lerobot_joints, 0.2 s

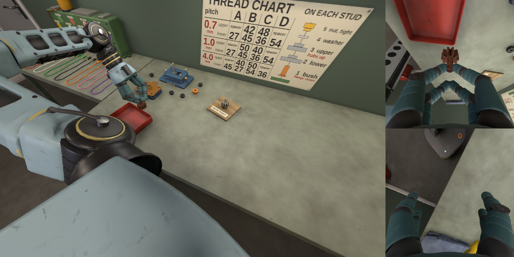R joints 168 50 -147 116 -47 87 172, 375 -249 270, -2 0 -100, 66 75 -1, 112, tips 19 -66 131, 19 66 131, -19 66 131, -19 -66 131. L joints 60 128 -74 104 -44 81 -10, 252 505 143, 16 -47 -86, 95 31 1, 6, tips 19 11 131, 19 -11 131, -19 -5 130, -19 5 130. Torso joints 682. Base. Head 47 52. Camera 102 56 514, 42 44 -79, 73 -68 0
{"right_j1.pos": 167.8, "right_j2.pos": 49.5, "right_j3.pos": -146.5, "right_j4.pos": 115.7, "right_j5.pos": -46.8, "right_j6.pos": 86.7, "right_j7.pos": 171.8, "right_grip.pos": 100, "right_thumb_x.pos": 18.6, "right_thumb_y.pos": -65.9, "right_thumb_z.pos": 131.1, "right_index_x.pos": 18.6, "right_index_y.pos": 65.7, "right_index_z.pos": 131.2, "right_middle_x.pos": -18.6, "right_middle_y.pos": 65.7, "right_middle_z.pos": 131.2, "right_ring_x.pos": -18.6, "right_ring_y.pos": -65.7, "right_ring_z.pos": 131.2, "left_j1.pos": 59.9, "left_j2.pos": 127.5, "left_j3.pos": -73.5, "left_j4.pos": 104.3, "left_j5.pos": -44.0, "left_j6.pos": 81.2, "left_j7.pos": -9.6, "left_grip.pos": 5, "left_thumb_x.pos": 18.6, "left_thumb_y.pos": 11.0, "left_thumb_z.pos": 130.7, "left_index_x.pos": 18.6, "left_index_y.pos": -11.0, "left_index_z.pos": 131.0, "left_middle_x.pos": -18.6, "left_middle_y.pos": -5.1, "left_middle_z.pos": 130.0, "left_ring_x.pos": -18.6, "left_ring_y.pos": 5.3, "left_ring_z.pos": 130.0, "t1.pos": 681.9, "forward.pos": 0.0, "left.pos": 0.0, "turn_left.pos": 0.0, "pan.pos": 46.8, "tilt.pos": 52.5}

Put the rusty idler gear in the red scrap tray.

{"right_j1.pos": 167.7, "right_j2.pos": 49.5, "right_j3.pos": -146.5, "right_j4.pos": 115.6, "right_j5.pos": -46.9, "right_j6.pos": 86.7, "right_j7.pos": 171.8, "right_grip.pos": 100, "right_thumb_x.pos": 18.6, "right_thumb_y.pos": -65.8, "right_thumb_z.pos": 131.2, "right_index_x.pos": 18.6, "right_index_y.pos": 65.7, "right_index_z.pos": 131.2, "right_middle_x.pos": -18.6, "right_middle_y.pos": 65.7, "right_middle_z.pos": 131.2, "right_ring_x.pos": -18.6, "right_ring_y.pos": -65.7, "right_ring_z.pos": 131.2, "left_j1.pos": 61.7, "left_j2.pos": 134.9, "left_j3.pos": -82.9, "left_j4.pos": 105.6, "left_j5.pos": -44.4, "left_j6.pos": 80.7, "left_j7.pos": -19.6, "left_grip.pos": 0, "left_thumb_x.pos": 18.6, "left_thumb_y.pos": -3.7, "left_thumb_z.pos": 123.8, "left_index_x.pos": 18.6, "left_index_y.pos": 12.8, "left_index_z.pos": 118.2, "left_middle_x.pos": -18.6, "left_middle_y.pos": 13.2, "left_middle_z.pos": 119.0, "left_ring_x.pos": -18.6, "left_ring_y.pos": -13.0, "left_ring_z.pos": 119.1, "t1.pos": 682.0, "forward.pos": 0.1, "left.pos": 0.3, "turn_left.pos": 0.0, "pan.pos": 46.8, "tilt.pos": 52.5}
